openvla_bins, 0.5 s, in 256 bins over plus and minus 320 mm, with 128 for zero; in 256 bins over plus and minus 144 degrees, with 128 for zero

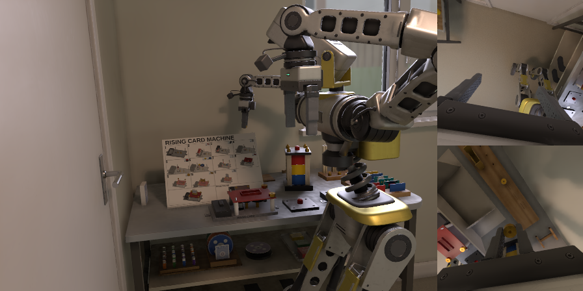R 124 -99 1751, -4 97 24, 27 -22 94, 24. L 172 -43 773, 5 98 19, -15 -18 97, 110. Base. Camera 1293, -6 -98 -19

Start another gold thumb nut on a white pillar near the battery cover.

121 134 83 129 87 124 0 128 128 128 128 128 128 255 128 128 128
